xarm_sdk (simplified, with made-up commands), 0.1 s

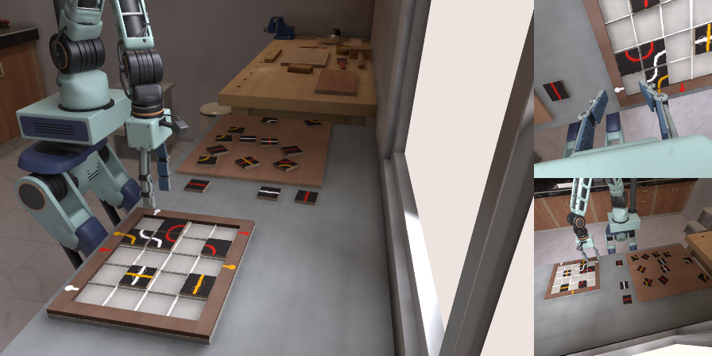R 353 -274 90, 0 0 -100, -1 -100 0, 70. Base. Camera 761 -1087 573, -17 88 -45, 98 19 2
arm.set_servo_cartesian([352.8, -273.6, 89.8, 179.9, -0.2, -0.7])
arm.set_gripper_position(433)
base.move(0.0, 0.0, 0.0)

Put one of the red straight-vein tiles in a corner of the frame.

arm.set_servo_cartesian([359.7, -217.0, 90.8, 180.5, 0.2, -1.2])
base.move(-0.1, -0.1, 0.0)
